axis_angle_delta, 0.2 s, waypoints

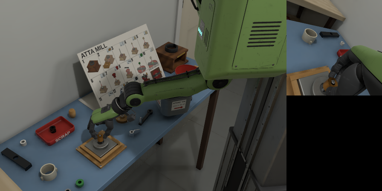R 391 -216 75, 10 -1 -100, 99 -11 10, 16, tips 16 33 124, 24 65 125, 7 63 125, -10 42 56. Base. Camera 328 572 861, -9 -79 -61, -99 10 2

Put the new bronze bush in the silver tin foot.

position: 0.0 0.1 -1.8; rotation: 0.31 -0.75 -0.59 0.6; gripper: 0.2; thumb: 0.1 1.6 -0.5; index: -0.1 -0.7 -0.2; middle: 0.0 -0.8 -0.3; ring: 0.0 0.0 0.0
base: 0.0 0.0 0.1
